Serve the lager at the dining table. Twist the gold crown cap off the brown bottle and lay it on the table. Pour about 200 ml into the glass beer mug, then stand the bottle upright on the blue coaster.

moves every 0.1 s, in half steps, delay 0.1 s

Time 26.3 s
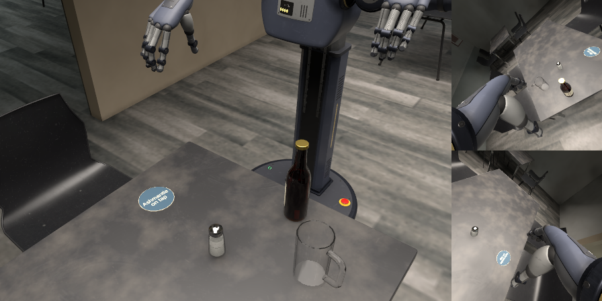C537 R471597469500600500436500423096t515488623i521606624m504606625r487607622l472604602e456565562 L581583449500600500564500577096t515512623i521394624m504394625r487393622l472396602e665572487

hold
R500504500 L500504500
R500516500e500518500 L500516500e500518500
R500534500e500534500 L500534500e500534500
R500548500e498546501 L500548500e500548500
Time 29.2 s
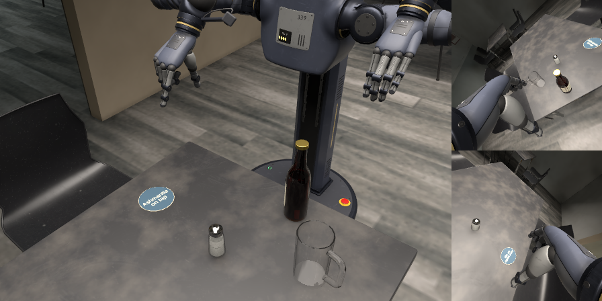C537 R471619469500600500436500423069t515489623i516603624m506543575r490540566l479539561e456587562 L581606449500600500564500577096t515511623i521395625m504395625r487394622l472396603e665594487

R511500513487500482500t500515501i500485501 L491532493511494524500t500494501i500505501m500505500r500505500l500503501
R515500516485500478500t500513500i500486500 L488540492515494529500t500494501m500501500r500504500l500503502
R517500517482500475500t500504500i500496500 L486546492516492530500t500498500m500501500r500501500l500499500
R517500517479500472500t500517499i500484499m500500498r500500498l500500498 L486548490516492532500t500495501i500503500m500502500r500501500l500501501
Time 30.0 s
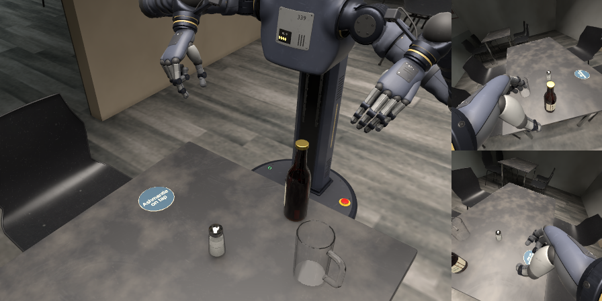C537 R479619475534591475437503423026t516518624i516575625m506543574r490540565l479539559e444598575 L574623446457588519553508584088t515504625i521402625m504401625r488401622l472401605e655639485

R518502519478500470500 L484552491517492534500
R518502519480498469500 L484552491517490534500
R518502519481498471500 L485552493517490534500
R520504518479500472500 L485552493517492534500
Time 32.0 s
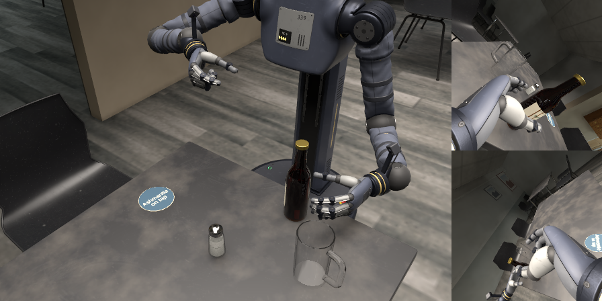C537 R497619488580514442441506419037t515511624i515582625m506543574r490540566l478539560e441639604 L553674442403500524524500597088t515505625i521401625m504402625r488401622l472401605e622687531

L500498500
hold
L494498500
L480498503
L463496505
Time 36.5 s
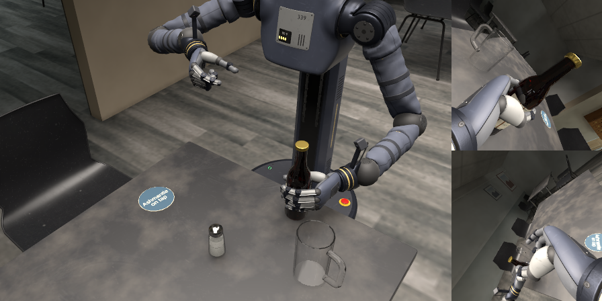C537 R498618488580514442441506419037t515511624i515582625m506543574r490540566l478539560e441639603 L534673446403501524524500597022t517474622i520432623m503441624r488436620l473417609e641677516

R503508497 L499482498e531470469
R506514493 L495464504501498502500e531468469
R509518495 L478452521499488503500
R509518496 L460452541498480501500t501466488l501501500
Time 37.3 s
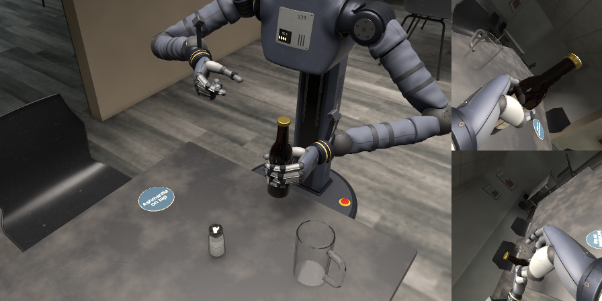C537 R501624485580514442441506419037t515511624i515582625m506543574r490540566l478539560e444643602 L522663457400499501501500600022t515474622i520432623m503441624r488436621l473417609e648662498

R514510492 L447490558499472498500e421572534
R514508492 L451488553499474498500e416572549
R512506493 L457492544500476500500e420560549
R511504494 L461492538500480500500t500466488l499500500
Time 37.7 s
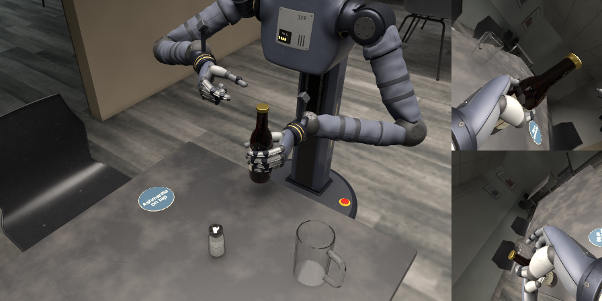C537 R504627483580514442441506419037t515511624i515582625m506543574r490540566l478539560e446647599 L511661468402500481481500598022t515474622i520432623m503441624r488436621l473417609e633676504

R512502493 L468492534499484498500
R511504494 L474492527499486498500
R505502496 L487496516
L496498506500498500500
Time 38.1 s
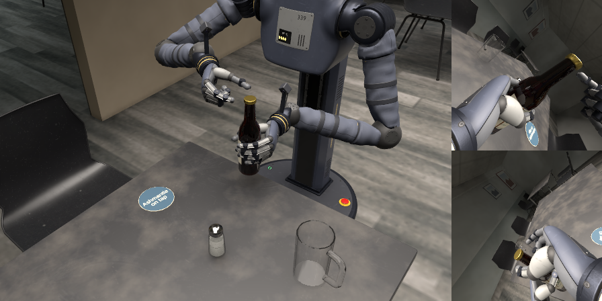C537 R505628482580514442441506419037t515511624i515582625m506543574r490540566l478539560e447648597 L505660474405501469469500595022t514474622i520433623m503441624r488436621l472417609e619683513

hold
R503500501
hold
hold
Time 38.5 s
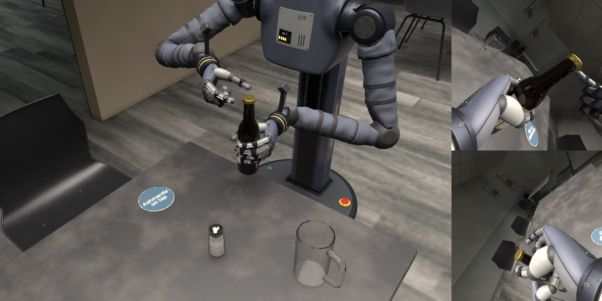C537 R506628482580514442441506419037t515511624i515582625m506543574r490540566l478539560e447648596 L505660474405500469469500595022t514474622i520433623m503441624r488436621l472417609e618684513

R501498502
hold
hold
R503500501
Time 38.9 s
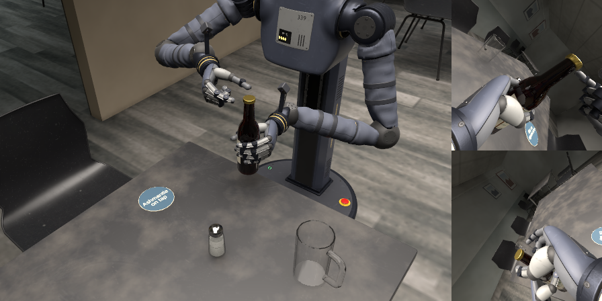C537 R506627482580514442441506419037t515511624i515582625m506543574r490540566l478539560e447648596 L505660474405500469469500595022t514474622i520433623m503441624r488436621l472417609e618684513

R511504494
R520506484
R528508477
R531508473
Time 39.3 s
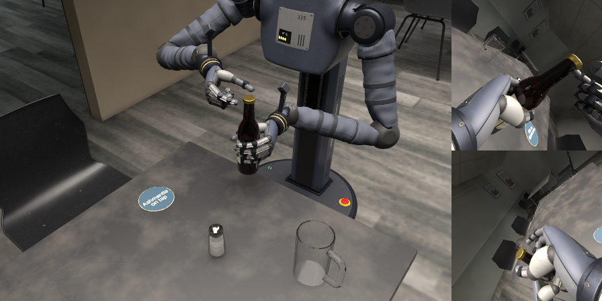C537 R509629479581514442441506419037t515511624i515582625m506543574r490540566l478539560e450651592 L505660474405500469469500595022t514474622i520433623m503441624r488436621l472417609e618684513

R531508475
R532506477t500505500i500496500
R529504481t500507500i501495500l501500499
R526504484t501519498i502482498m500500497r500500498l501500498
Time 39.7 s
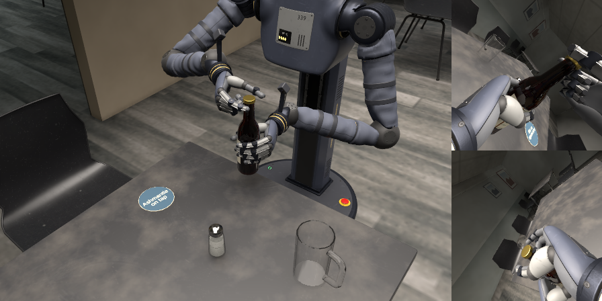C537 R515630474581514442441506419034t515513624i515581625m506543574r490540566l478539560e454654587 L505660474405500469469500595022t515474622i520433623m503441624r488436621l472417609e618684513

R517502489t502530493i503471493m500500497r500500497l501500497 Li501516497r500506498l500502500
Rt499497500i499502500m500500502r500500501l500500501
R504500500t499487502 L497498503499500496500
Rt499497501i499504502m500500505r500500502l500500502 Lt499466488i500518495l500502500
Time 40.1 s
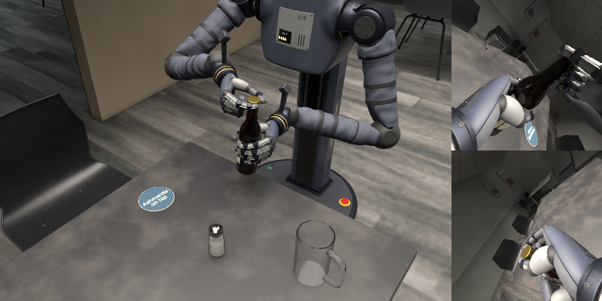C537 R517630472580514442441506419020t515522624i515571624m506543571r490540566l479539559e456655584 L505660474405499469469498595023t516474622i520431624m503441624r487436620l472419609e619684514

Rt502523495i503476494m500501501r500501498l500500498
Rt504541485i506460484m500501498r500500497l501500497
Rt505539482i507464481m500500497r500500497 Lt498466488i501517496m502515493l500502500
R504498500500498500500t504535483i505470484m500500497r500500497l501501497 L498496505498502494500
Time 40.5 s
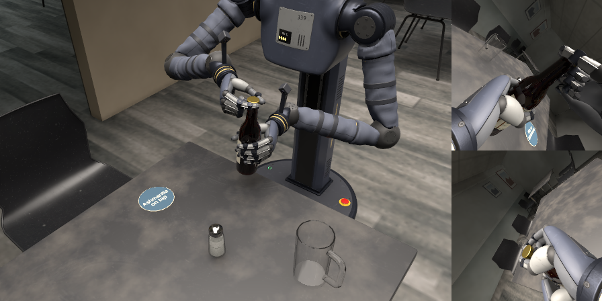C537 R517631472580514442441506420002t516533622i517555621m507545567r490540563l479539557e456655584 L505660474405499469469499595022t515474622i520432623m503441624r487436620l472420609e618684514

R504498500500490500500i505474486m500501498r500500497 L498498505499516496500
R505498502499482498500t504535483i504477487m500500499r500500497l500500498 L496498506499530496500
R505498502499476498500m500498500r500500497l500500498 L498498505499538496500
R505498502500476500500t504535482m500498500l500500498e459428498 L500498506499540496500
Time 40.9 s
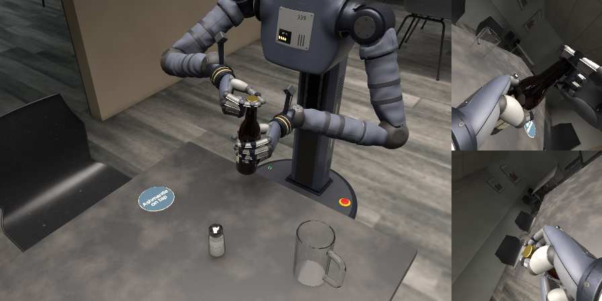C537 R518631473586514451450506413000t516535622i518551620m507547562r490540560l479540554e451648584 L505660475401500487487499599022t514474622i520433623m503441624r487436620l472421609e626679507

R505498502500476500500t504534482i504479488r500501497l500501498 L500498506499540498500
R506496504499476498500t503532483l500501498 L500500506499538498500
R508496505499478498500 L500500506499532498500
R505494502499484498500i504479488r499501499l500501499e475384484 L500498504499524498500
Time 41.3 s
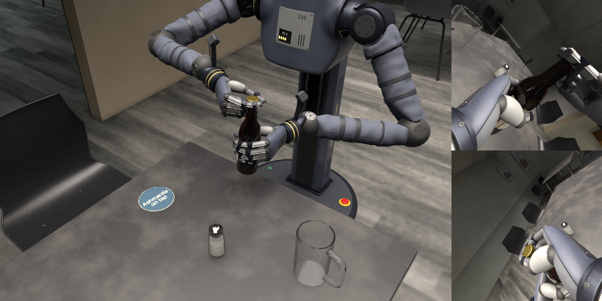C537 R518631474592515464463505407000t517534622i517551620m507546560r490541557l479541552e445635583 L505660477401500510510500599022t514475622i521433623m503442624r487436620l472421609e633673500

R511494500499488496500e486360469 L500498504499522498500
R507496502499488498500 L500500504499522498500
R501496504499484498500r500502499 L501500504499528498500
R502496506499478498500 L502500506499536498500
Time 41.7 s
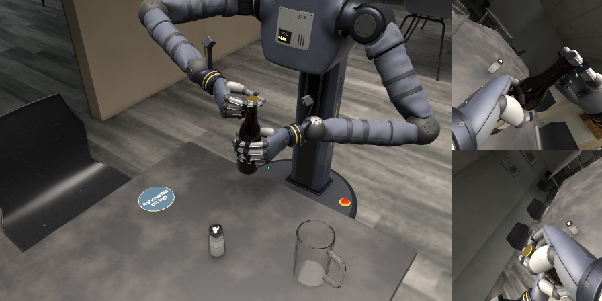C537 R518631474595515471470505405000t517535622i518551621m507545558r490542557l478541551e442607578 L505660479403499525525499597022t514475622i521433623m503442624r487436620l472421609e636668495

R504496505502474499500 L502498506499540498500t501465488i500515496l499502500
R504496505502472499500 L501498504499542498500
R507496506499472498500 L503498503499542498500
R507498506499472498500 L504500505499542498500
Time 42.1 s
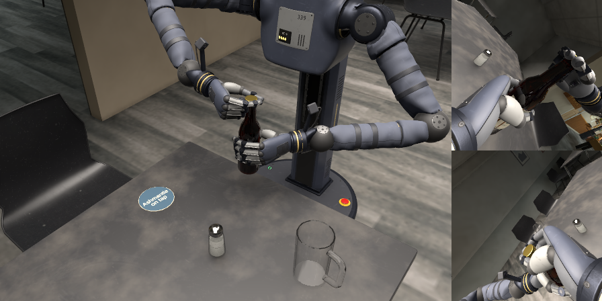C537 R518631475598515486486505401000t517535622i518551620m507545559r490543556l478541551e449588571 L506660480414500550550499586023t513475622i521434623m503442624r487436620l472422609e638661489

R507498506501472497500 L503500503500542500500e482496486
R504498505502474499500e520498473 L503500501500542500500t503467488m501506498r500504499l500504500
R502498506502482499500 L504500499502530499500i500509498m501503500r500503500
L502498499502514499500
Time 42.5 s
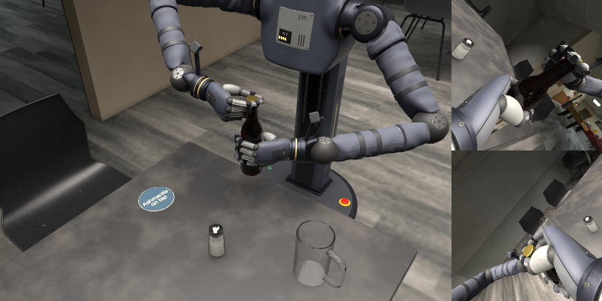C537 R518631476599515503502505400000t517535622i518552621m507545559r490543556l478541551e453585565 L508660482430501572572500570013t512472622i521439622m504449621r488441619l471422609e636659485

R504496505499494498500 Lt504468488i499508499l500505500
Lr500503499
hold
Rt502528486i503481490m500500502
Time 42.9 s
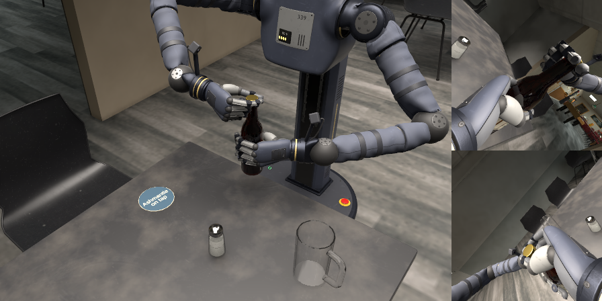C537 R518631476599515504504505400000t517535622i518552621m507545559r490543556l478541551e454585565 L508660483432501573573500568014t512473622i520438623m505449622r487442619l471424608e635659485

Rt501513496i501492497 Lt505467487i500511497m500503499l500505501
R504498505t500499500i500501500m500500501
Rt500498500i500501500
Rt500498500i500501500
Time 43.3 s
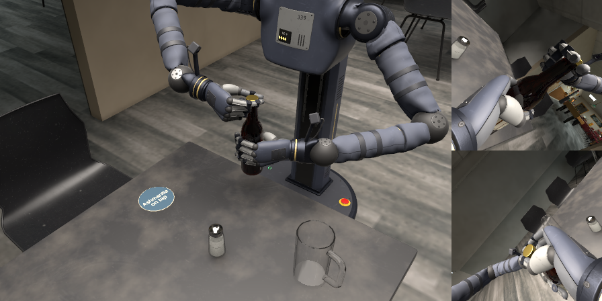C537 R518630476599514505504505400002t517533622i518555622m506546559r490543556l478541551e454585564 L508660483432501574574501568014t513473622i521439622m505449622r487443619l471424609e635659485

Rt500497500i500501500 Li500509498l501504500
Rt499487501i499513502m500498505r500498503l500499502
Rt499486501i499520502m500498510r500499503l501498505
Rt499489502i498522502m500499510r500498506l500499504
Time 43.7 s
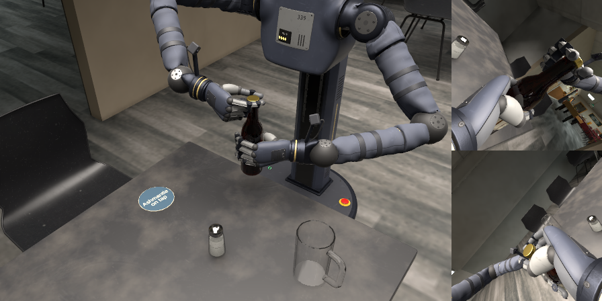C537 R518630476599514506505505400013t516526623i517563624m506545562r490542557l478541552e454585564 L508660483433500574574501567014t513473622i521438622m505449622r487443619l471424609e635659485

Rt499495501i499509501m500498510 Lt506467488m500502500r500501500
Rt499498501i499501501m499501511l500500502
Rm499500510r500500502
Rm499502509r500500502
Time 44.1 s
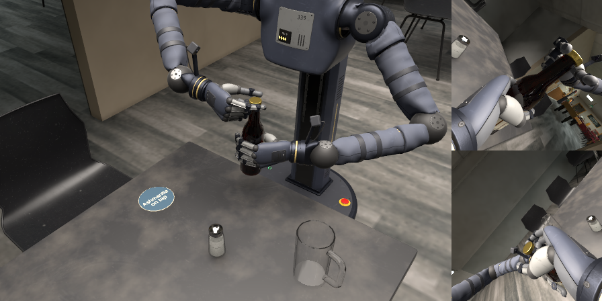C537 R518630476599514506505505400027t515517624i515577626m506543575r490541563l478540557e454585564 L508660482433499574574500567014t514473622i521438622m505448623r487442619l471424609e635660486

R494498500501506502500m500502507r500500502l500500502
R479496501502512506500r500500502
R477494502502520510500m500502503r500500502
R486494503503530514500m500502501l501500501
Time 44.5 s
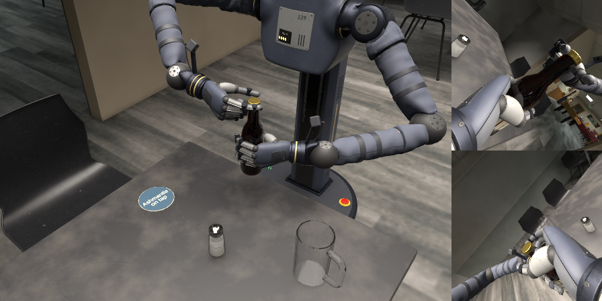C537 R515630476598518498497506400028t515517624i515577626m506544581r490541565l478540559e452583568 L508660482433499574574500567014t515472622i521438623m505448623r487442619l471425609e634660485

R493494505504534516500m500501497
R498494507504534518500m500501496
R500496506506532515500m500500496l500499501 Lr501502500l502503500
R505498507506530515500
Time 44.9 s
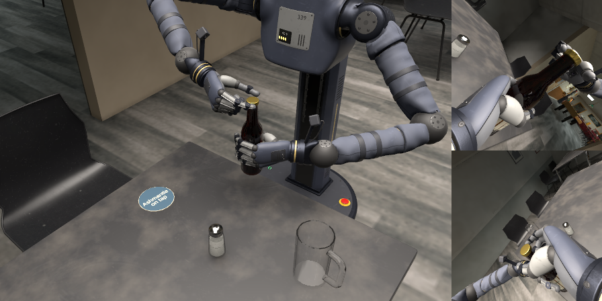C537 R514629476593528477474508404029t515517624i515577626m506546578r490541566l479540559e448583576 L508660482433500574574499567014t515472622i521438623m505448623r487443619l471425609e634659485

R503500507506528515500m500499498e460628536
R497500508506532517500i499498499e478620521
R497496503504534518500
R501492502504536518500m500499499
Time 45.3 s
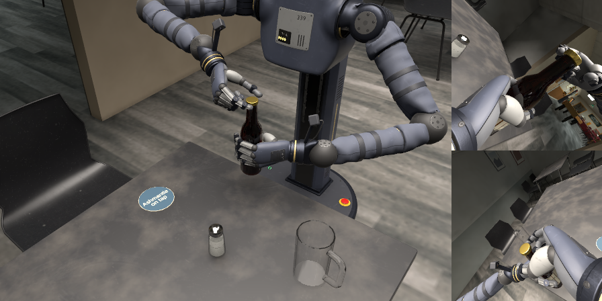C537 R514630476582539460453508412028t515517624i515577625m506545576r490541566l478539560e440605583 L508660482433500574574500567014t515472622i521438623m505448623r488443620l472425609e635659485

R503494503504534516500m500499499
R503496503504534516500
R503496503504532516500i500499500
R505496502505528513500
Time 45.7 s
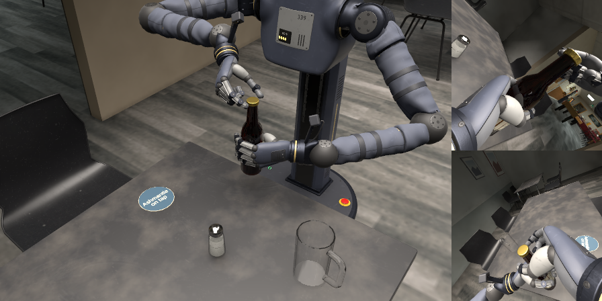C537 R513629476562551441430502428027t515517624i514575625m506544575r490541566l478539560e443611577 L508660482433500574574499567014t515472622i521438623m505448623r488443620l472425609e634659485

R505498502504520509500i500501501
R503500501502510506500
Lm500502500r500503499
L501498502497500499500
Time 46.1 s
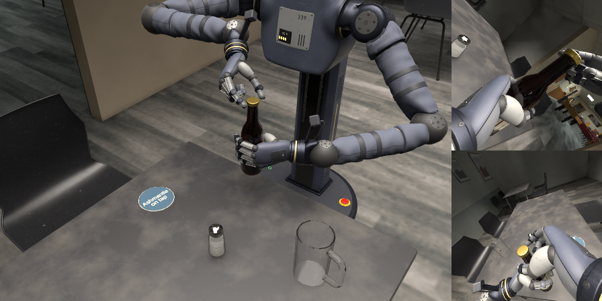C537 R514629476554555436424500435028t515517624i515577626m506544574r490541566l478539560e445609573 L508660482433499574574499567015t515472622i521438623m504448623r488443620l472425609e634659485

hold
R502500495503500501500
R505498485509500501500 L500498500
R507498485510500498500t500505500i500493500
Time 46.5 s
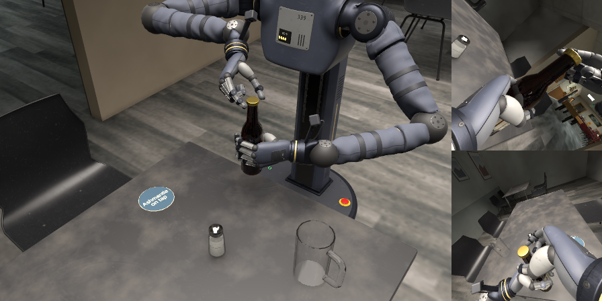C537 R514629475554557438424502435028t515517624i515577626m506544574r490541566l478539560e446608572 L508660482433500574574500567015t515472622i521438623m504447624r488443619l472425609e635659485

R505498492506500500500
Rt500505500i500493500
Rt500504500i500492500
R499500503t500504500i500492500
